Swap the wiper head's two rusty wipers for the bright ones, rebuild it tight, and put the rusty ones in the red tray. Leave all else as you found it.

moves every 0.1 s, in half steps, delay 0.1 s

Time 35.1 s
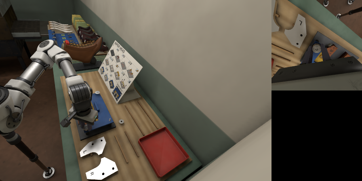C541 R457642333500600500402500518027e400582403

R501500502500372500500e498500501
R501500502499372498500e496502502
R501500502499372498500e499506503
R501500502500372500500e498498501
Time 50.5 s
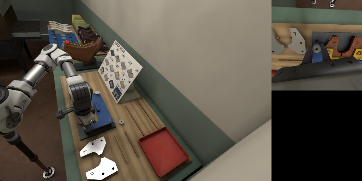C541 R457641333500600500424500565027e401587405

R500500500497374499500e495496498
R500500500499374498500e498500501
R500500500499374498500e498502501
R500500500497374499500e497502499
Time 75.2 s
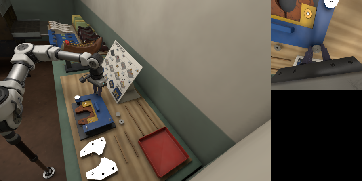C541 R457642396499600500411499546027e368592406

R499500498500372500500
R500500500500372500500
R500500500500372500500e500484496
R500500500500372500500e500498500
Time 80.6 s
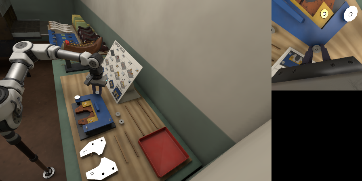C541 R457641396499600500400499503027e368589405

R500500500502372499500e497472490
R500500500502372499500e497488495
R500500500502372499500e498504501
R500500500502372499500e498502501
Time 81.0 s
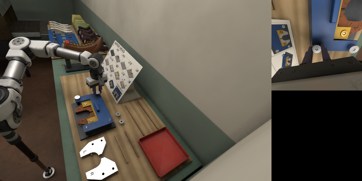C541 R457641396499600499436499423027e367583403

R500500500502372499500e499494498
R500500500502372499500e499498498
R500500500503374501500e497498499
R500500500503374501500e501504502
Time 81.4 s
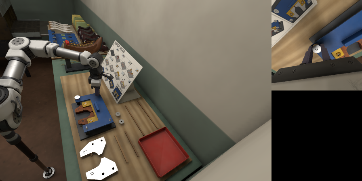C541 R457641396500600499520499402027e367583403

R499500498503372501500
R499500498503372501500e503500501
R499500498503372501500e502496499
R499500498501372502500e504508503
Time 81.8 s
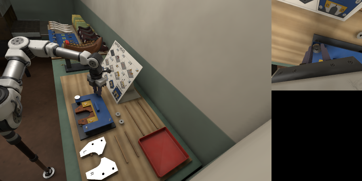C541 R457641396500600500589500454027e367583403

R499500498501372502500e504496498
R499500498501374502500e502508504
R499500498501382502510
R499500498500420500509e504494498
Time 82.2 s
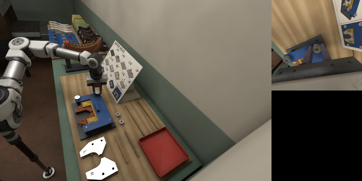C541 R457641396500600500591500540027e367584403

R501500497500472500500
R501500497501540502500
R500500500501590502500
R500500500498616501500
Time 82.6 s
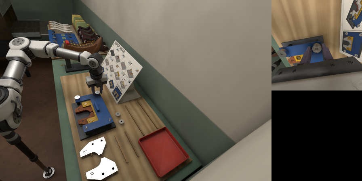C541 R457641395499600500590500544036e367584403

R500500500498622501500
R500500500500622500500e506544512
R500500500500622500500
R500502500500622500500
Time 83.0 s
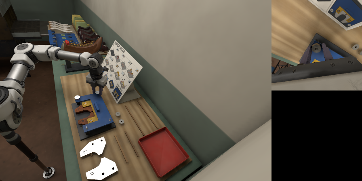C541 R457641395499600500593501462036e368591405

R500500500500622500500
R500500500500620500500e501508502
R500500500498620501500e500498500
R500500500498622501500
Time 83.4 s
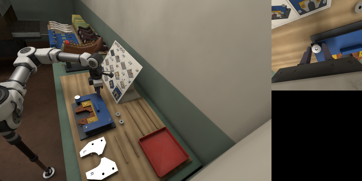C541 R457641396500600500532500405036e368597407

R500500500500622500500e503504501
R501500502500622500500e499494498
R500500500500622500500
R500500500500622500500e502498499
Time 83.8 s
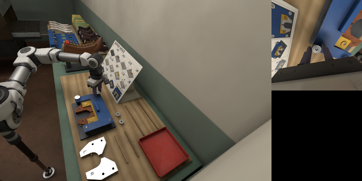C541 R457641396500600500449500414036e368597407

R500500500500622500500e502496499
R500500500500620500500
R500500500498622501500e503502501
R500500500498622501500e502494499
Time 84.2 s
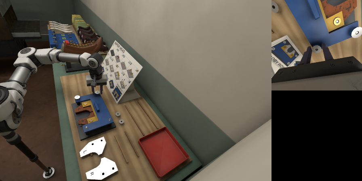C541 R457641395500600500402500482036e369598407

R500500500500622500500
R500500500500620500500e497496499
R500500500500614500464e501488497
R500500500500576500500
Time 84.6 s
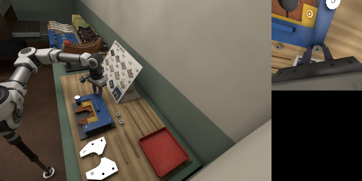C541 R457641396500600500416500554036e369598407

R500500500500534500500
hold
hold
hold
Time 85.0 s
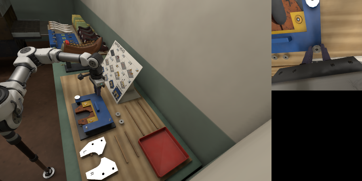C541 R457641396500600500439500579027e368597407

hold
R502500499500450500500
R502500499500402500500
R502500499502376499500
R502500499502374499500e494454488
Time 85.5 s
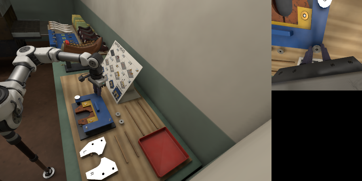C541 R457641396500600500417500556027e368595406

R500500500502372499500
R500500500500372500500
R500500500500374500500
R500500500502374499500e499484494
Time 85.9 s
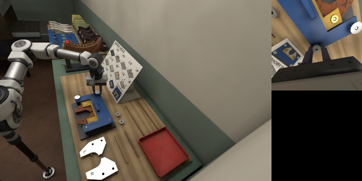C541 R457641396500600500404499471027e367586404

R500500500502374499500e498492496
R500500500502374499500e500500500
R500500500502374499500e502496499
R500500500502374499500e501504502
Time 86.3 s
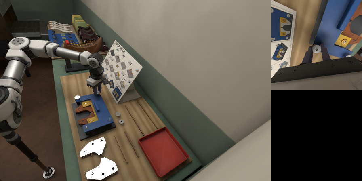C541 R457641396500600499462499407027e367583403

R499500498502374499500e500500500
R499498498503374501500e501494497
R499498498501374502500e502498499
R499498498501374502500e502498499
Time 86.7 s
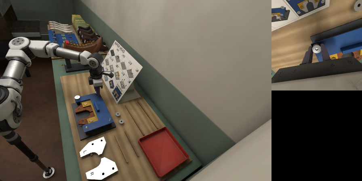C541 R457641396500600500548500412027e367583403

R499498498501374502500e499504503
R499498498501374502500
R499498498501374502500e503500501
R499498498501372502500e500498500
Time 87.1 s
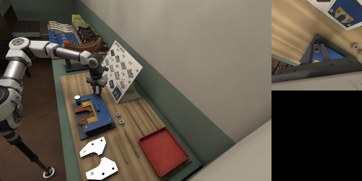C541 R457641396500600500598500482027e367583403

R501498497500372500500e502508504
R501498497500382500510e504498500
R501498497500422500509
R501500497500474500500
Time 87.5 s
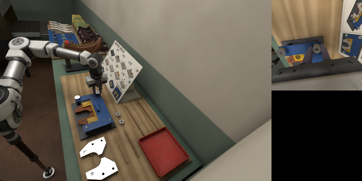C541 R457641396500600500583500556027e367583403

R501500497500540500500
R500500500501590502500
R501500502500616500500e505542513
R500500500498620501500
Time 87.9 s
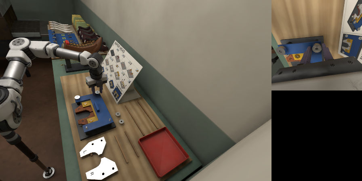C541 R457641395500600500586500551036e367585404

R500500500500622500500
R500500500500622500500
R500500500500622500500e507538510
R500500500500620500500
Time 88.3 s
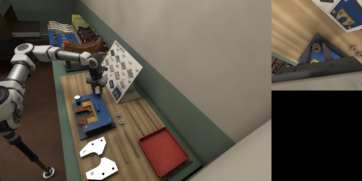C541 R457641395500600500595500468036e368593406

R500502500500622500500e504510503
R500500500500622500500e502496499
R500500500500622500500
R500500500500622500500e502498499
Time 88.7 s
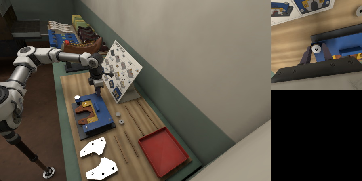C541 R457641396500600500538500408036e368596407

R500500500500622500500e502496499
R500500500501620502500
R500500500498620501500e499492498
R500500500498622501500
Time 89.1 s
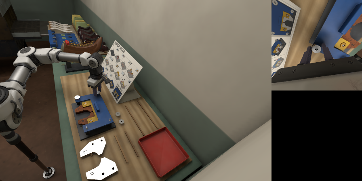C541 R457641396500600500455500411036e369597407

R498498501500622500500
R500500500500622500500e500500500
R500502500500622500500e499492498
R500500500500622500500
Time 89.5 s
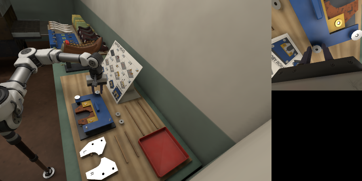C541 R457641396500600500403500475036e369598407

R500500500500622500500e502496499
R500500500500614500464
R500500500501576502500
R500500500500534500500
